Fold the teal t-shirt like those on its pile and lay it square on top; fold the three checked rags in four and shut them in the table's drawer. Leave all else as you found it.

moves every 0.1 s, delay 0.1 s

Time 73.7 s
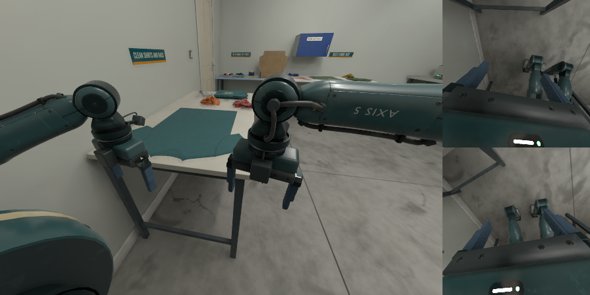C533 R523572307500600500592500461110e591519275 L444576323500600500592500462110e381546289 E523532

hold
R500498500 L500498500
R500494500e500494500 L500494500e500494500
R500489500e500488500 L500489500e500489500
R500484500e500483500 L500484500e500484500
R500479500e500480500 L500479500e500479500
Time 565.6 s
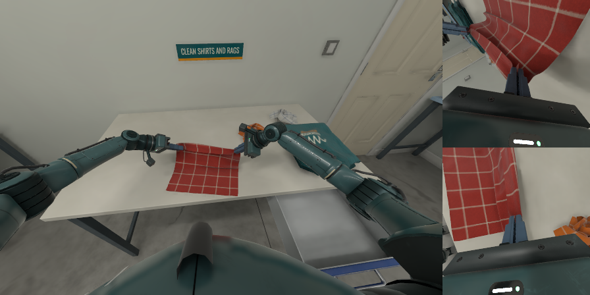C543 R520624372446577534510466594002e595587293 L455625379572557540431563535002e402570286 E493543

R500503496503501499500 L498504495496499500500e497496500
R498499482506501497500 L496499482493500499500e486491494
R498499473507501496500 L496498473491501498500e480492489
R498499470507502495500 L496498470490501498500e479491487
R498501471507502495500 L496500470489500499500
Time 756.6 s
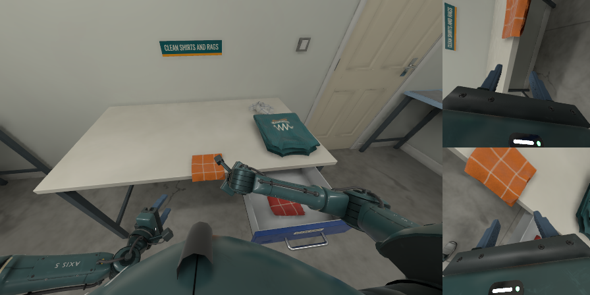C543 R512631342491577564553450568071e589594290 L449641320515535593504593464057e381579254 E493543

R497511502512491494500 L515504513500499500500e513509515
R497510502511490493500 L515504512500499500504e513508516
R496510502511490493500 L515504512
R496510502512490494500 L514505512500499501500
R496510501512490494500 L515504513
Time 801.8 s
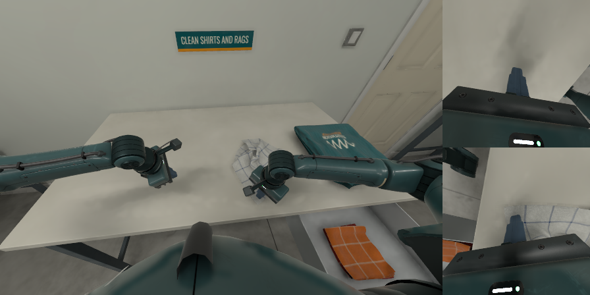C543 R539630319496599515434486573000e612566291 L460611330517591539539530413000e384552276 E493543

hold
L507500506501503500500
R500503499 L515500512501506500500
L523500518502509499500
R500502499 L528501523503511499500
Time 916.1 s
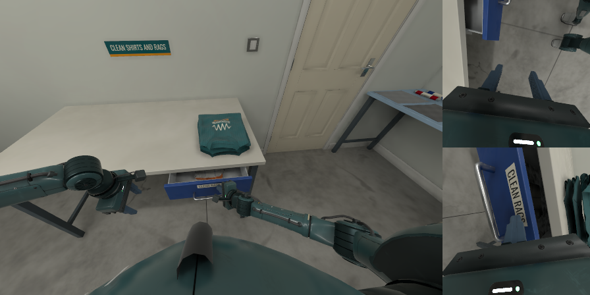C543 R499664351454555570494419559000e584607276 L429623311507598519511518402056e371548254 E493543

R498499517504500500500
R498499515503501500500
R499499514503501501500
R499499513503500501500
R499500512503500500500
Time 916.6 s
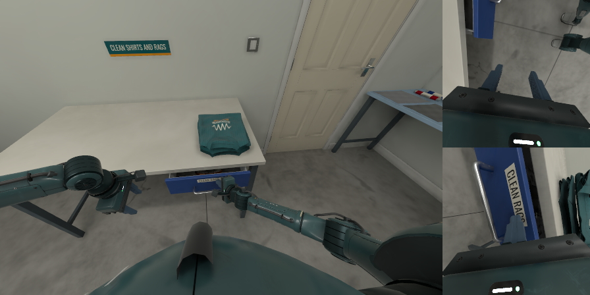C543 R498664359454550573494416554000e579608278 L429623311507598519511518402056e371548254 E493543

R499500510
R499500509502500500500
R499500508502500500500
R499500506
R500500504501500500500
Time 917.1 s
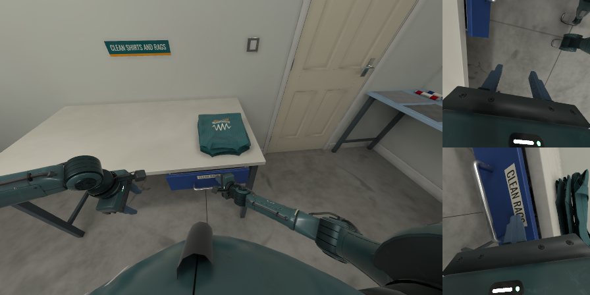C543 R498664365454547575494414551000e575608278 L429623311507598519511518402056e371548254 E493543

R500500503
hold
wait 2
R500500501
R500500503
R500500505
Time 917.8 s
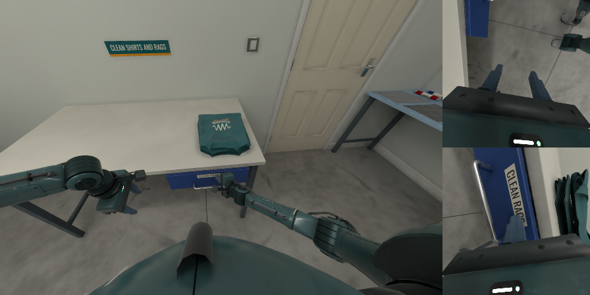C543 R498664366454547575494414550000e574608279 L429623311507598519511518402056e371548254 E493543

R499500506
R499500505
R500500505
R500500505
R499500506
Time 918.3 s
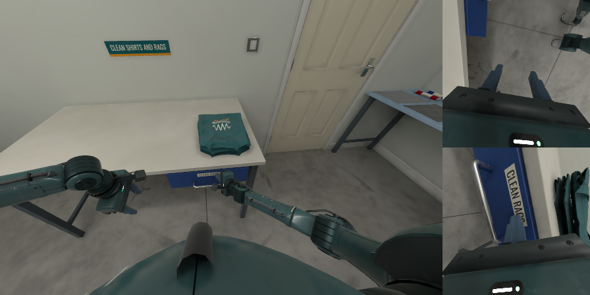C543 R498664368454547575494414550000e573608280 L429623311507598519511518402056e371548254 E493543

R499500505
R499500505
R499500505
R499500505
R499500505
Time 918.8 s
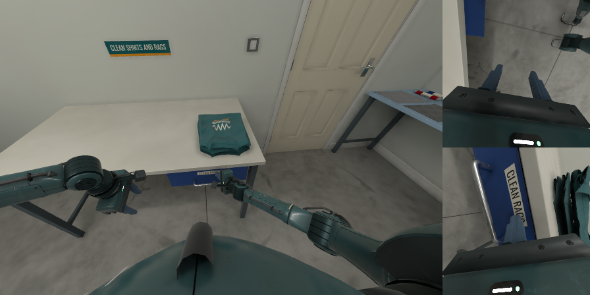C543 R497664371454547575494414550000e571607282 L429623311507598519511518402056e371548254 E493543

R499500505
R499500506
R500500500
hold
hold
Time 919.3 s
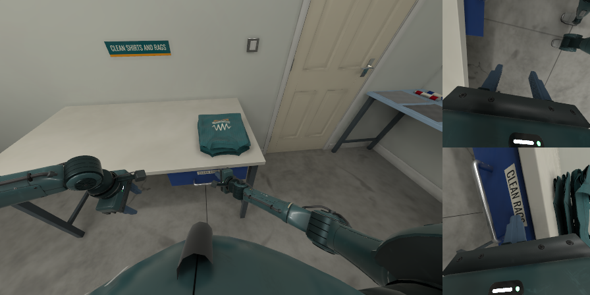C543 R497664372454547575494414550000e571607282 L429623311507598519511518402056e371548254 E493543

hold
hold
hold
R502497493499500500510 L500500500500500500503
R506494485498500500509 L500500500500500500507
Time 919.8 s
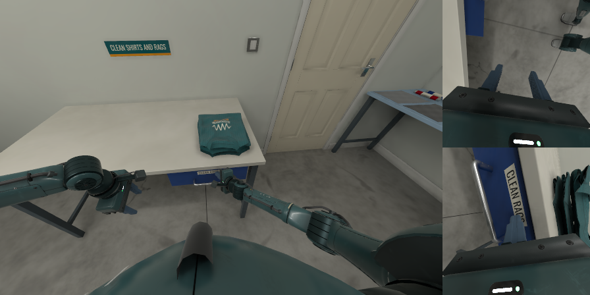C543 R497664371454547575494414550000e571607282 L429623311507598519511518402057e371548254 E493543

R510492477497500500500
R513489472496500499510 L500500500500500500505
R517486469494501499500
R520485469492501498521 L500500500500500500506
R523484469490502497500
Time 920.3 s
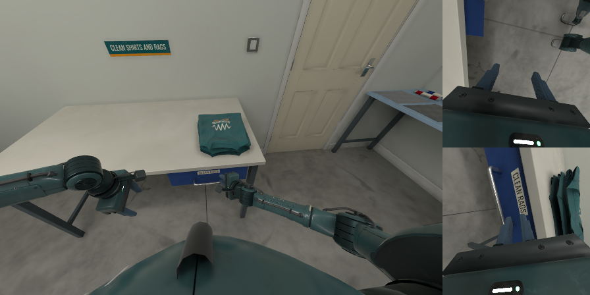C543 R504658358455553572494418557022e585604280 L429623311507598519511518402073e371548254 E493543

R525482470488502496517 L500500500500500500506
R527481471487502495500
R529480473486502495517 L500500500500500500506
R530480474486503495500
R531479476487503495518 L500500500500500500506
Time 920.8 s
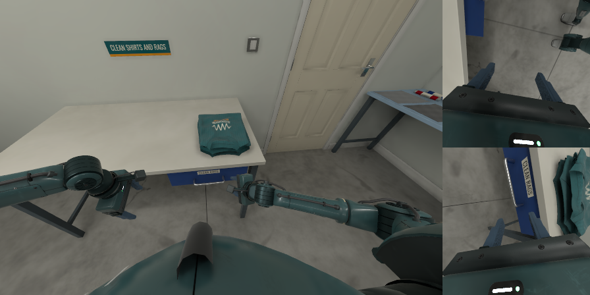C543 R516649344462569561491431572052e603592280 L429623311507598519511518402086e371548254 E493543

R531479479487502495500
R531478482487502495517 L500500500500500500505
R530478484487503495500
R530479486487503494515 L500500500500500500506
R531479487487502493500
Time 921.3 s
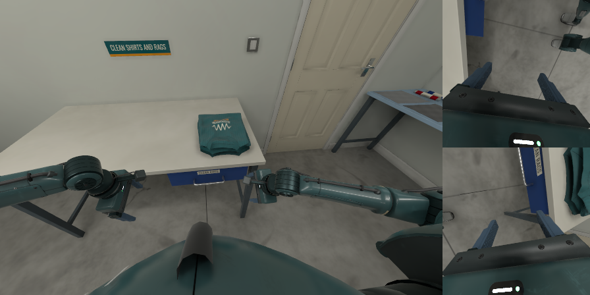C543 R533637332472585545490451587082e616577279 L429623311507598519511518402097e371548254 E493543

R531478489487502493514 L500500500500500500504
R530479490488502493500
R527481492489502494507
R522484495491501495500
R516488497493501496500
